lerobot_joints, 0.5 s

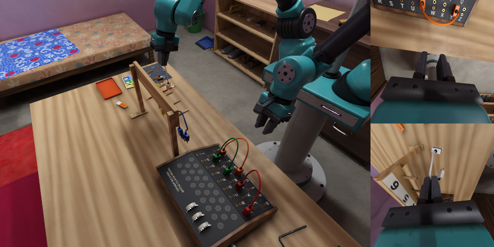R joints 3 27 105 -35 36 -62, 646 -370 232, 26 -2 -96, -96 12 -26, 3. L joints -19 34 130 -78 22 83, 558 79 159, 30 -4 -95, -13 -99 0, 24. Camera 1038 348 689, -39 -59 -71, -80 60 -5
{"right_j1.pos": 3.2, "right_j2.pos": 27.3, "right_j3.pos": 105.0, "right_j4.pos": -35.3, "right_j5.pos": 35.5, "right_j6.pos": -62.1, "right_grip.pos": 3, "left_j1.pos": -18.6, "left_j2.pos": 33.8, "left_j3.pos": 129.9, "left_j4.pos": -78.2, "left_j5.pos": 22.4, "left_j6.pos": 83.3, "left_grip.pos": 26}

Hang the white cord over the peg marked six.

{"right_j1.pos": 2.6, "right_j2.pos": 30.7, "right_j3.pos": 100.9, "right_j4.pos": -41.8, "right_j5.pos": 38.6, "right_j6.pos": -58.0, "right_grip.pos": 0, "left_j1.pos": -18.6, "left_j2.pos": 33.7, "left_j3.pos": 129.9, "left_j4.pos": -78.3, "left_j5.pos": 22.4, "left_j6.pos": 83.3, "left_grip.pos": 26}
